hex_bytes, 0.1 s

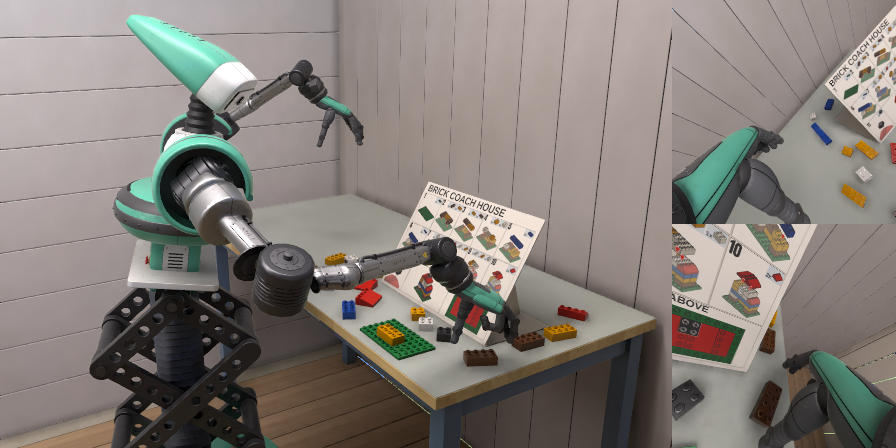R 291 608 1175, 0 100 0, 100 0 6, 96, tips 15 -10 124, 24 103 125, 7 103 126, -10 40 66, -21 39 60. L 7 313 1802, 0 100 0, -97 0 -23, 96, tips 15 12 123, 21 -106 124, 4 -106 125, -13 -107 122, -28 -104 102. Base. Camera 1426, 0 30 96, 100 1 0

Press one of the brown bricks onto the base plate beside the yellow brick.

800800800800800800000800800800800800800800800800800800800800800800800800800800800800000800800800800800800800800800800800800800800800800800800
